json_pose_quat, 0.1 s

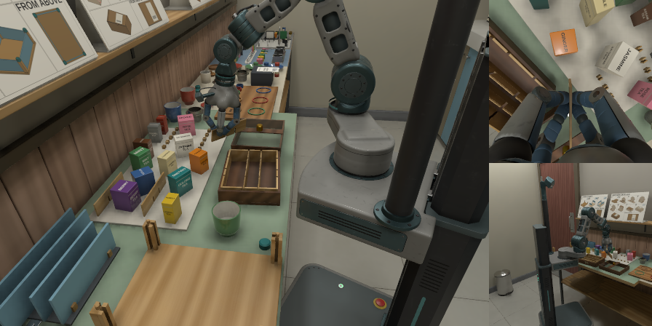R 515 -10 114, 14 6 -99, 55 -84 3, 6, tips 0 -13 156, 12 0 157, 0 12 157, -13 0 157. Base. Camera -85 760 600, 47 -70 -54, -84 -54 -2
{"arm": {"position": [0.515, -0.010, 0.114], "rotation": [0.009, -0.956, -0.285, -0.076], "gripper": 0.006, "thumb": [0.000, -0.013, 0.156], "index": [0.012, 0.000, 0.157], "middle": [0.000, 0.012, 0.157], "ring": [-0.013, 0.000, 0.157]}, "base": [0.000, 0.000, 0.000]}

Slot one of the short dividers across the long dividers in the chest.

{"arm": {"position": [0.486, 0.000, 0.121], "rotation": [0.018, -0.987, -0.152, -0.058], "gripper": 0.000, "thumb": [0.000, -0.003, 0.151], "index": [-0.006, 0.000, 0.147], "middle": [0.000, -0.004, 0.147], "ring": [0.003, 0.000, 0.148]}}
